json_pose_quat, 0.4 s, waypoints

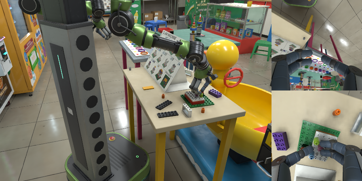R 313 -442 53, 0 1 -100, -98 21 0, 15, tips 0 -17 130, 12 15 131, -12 15 129. L 271 241 243, 42 3 -91, -1 100 3, 20, tips 0 19 130, 12 -18 131, -12 -18 131. Base. Camera -543 -845 542, 62 63 -46, 70 -71 -3
{"right": {"position": [0.313, -0.442, 0.053], "rotation": [0.002, -0.630, 0.777, 0.002], "gripper": 0.015, "thumb": [0.000, -0.017, 0.130], "index": [0.012, 0.015, 0.131], "middle": [-0.012, 0.015, 0.129]}, "left": {"position": [0.271, 0.241, 0.243], "rotation": [0.217, 0.001, 0.976, 0.017], "gripper": 0.020, "thumb": [0.000, 0.019, 0.130], "index": [0.012, -0.018, 0.131], "middle": [-0.012, -0.018, 0.131]}, "base": [0.000, 0.000, 0.000]}

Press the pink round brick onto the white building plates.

{"right": {"position": [0.312, -0.442, 0.064], "rotation": [0.000, -0.631, 0.776, 0.001], "gripper": 0.018, "thumb": [0.000, -0.018, 0.130], "index": [0.012, 0.017, 0.131], "middle": [-0.012, 0.020, 0.135]}, "left": {"position": [0.303, 0.217, 0.193], "rotation": [0.175, -0.023, 0.984, 0.014], "index": [0.012, -0.019, 0.131], "middle": [-0.012, -0.018, 0.130]}}
